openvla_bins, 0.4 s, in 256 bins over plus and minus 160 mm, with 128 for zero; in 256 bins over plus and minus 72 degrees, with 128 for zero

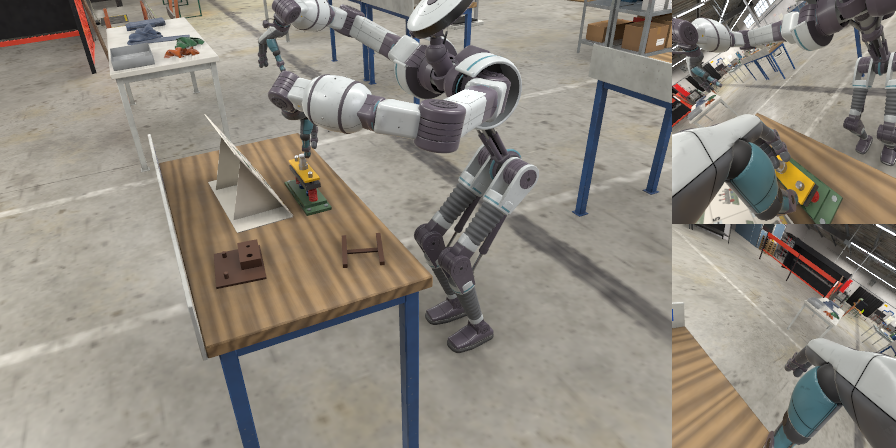R -255 -634 2163, 8 86 51, -64 -35 69, 119, tips 21 -14 152, 30 130 154, 6 130 155. L -86 -242 1708, 9 85 52, -9 52 -85, 45, tips 21 -25 153, 34 -91 155, 9 -90 154. Base. Camera 894, -8 -85 -52

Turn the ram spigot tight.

128 128 128 128 128 128 255 128 128 128 128 128 128 128 128 128 134 135 112 128 121 124 96 128 128 128 128 128 128 128 128 128 128 128 128
